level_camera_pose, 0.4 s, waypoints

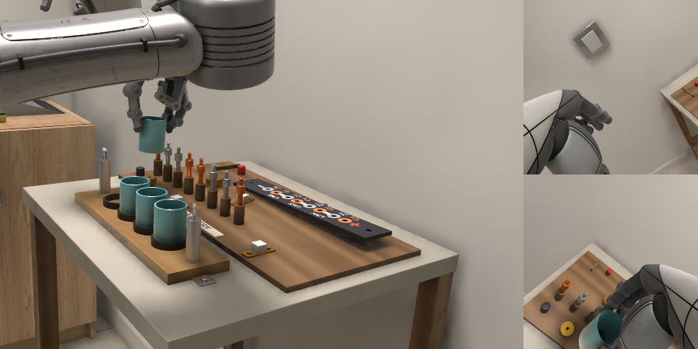R -169 211 986, -6 100 -4, 77 7 63, 36, tips 14 23 134, 26 75 136, 7 76 135, -11 47 60. L -365 37 1231, 0 100 0, -81 0 -59, 104, tips 9 10 133, 25 -112 135, 6 -113 135, -11 -113 131. Base. Camera 343, 2 28 96, 100 -7 0
R458553496494600496577507563036t500500500i500500500m500500500r500500500 L409509558500600500419500441104t500500500i500500500m500500500r500500500 B500500500

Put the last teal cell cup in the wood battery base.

R451563477490599493580512558022t502518496i499489497m500493498
